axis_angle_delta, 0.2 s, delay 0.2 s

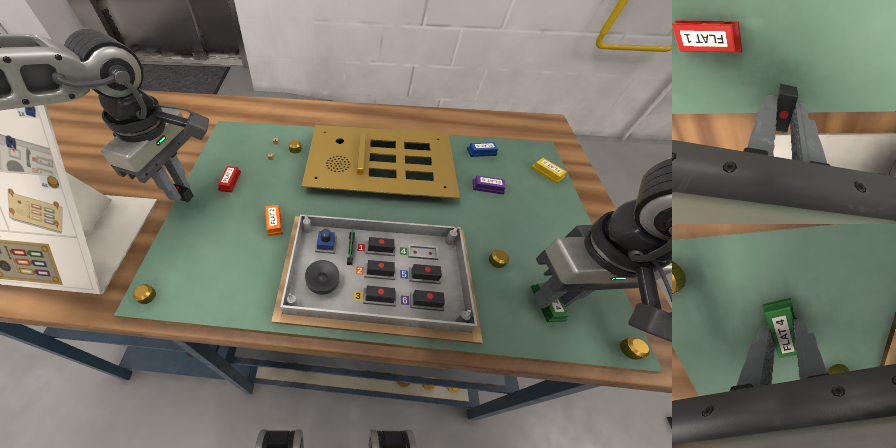R 296 -307 32, 0 0 -100, -5 100 0, 21. L 480 269 58, 0 0 -100, -94 34 0, 15. Base. Head 0 53. Camera 114 0 449, 60 0 -80, 0 -100 0

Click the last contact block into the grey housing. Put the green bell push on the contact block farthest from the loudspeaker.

right position: 0.0 0.0 0.0; gripper: 0.0
left position: -1.7 -6.7 3.4; rotation: -0.02 -0.05 1.00 2.4; gripper: 0.0
base: 0.0 0.0 0.0
